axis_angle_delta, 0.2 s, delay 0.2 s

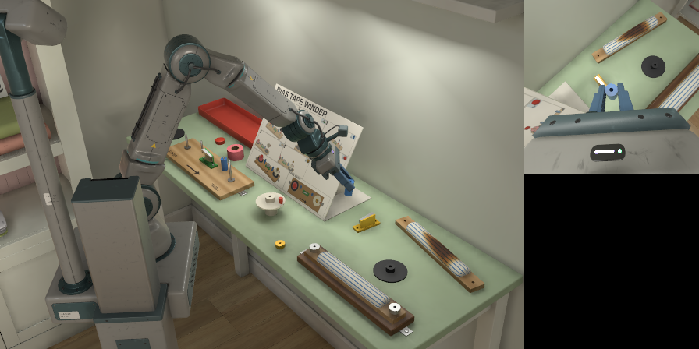R 183 -560 177, -6 -59 -80, -100 9 1, 21. Base. Camera -1304 -386 1141, 85 4 -53, 0 -100 -6

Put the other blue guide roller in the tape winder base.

position: 7.4 6.9 1.0; rotation: 0.08 0.00 1.00 9.7; gripper: 1.1
base: 0.0 0.0 0.0
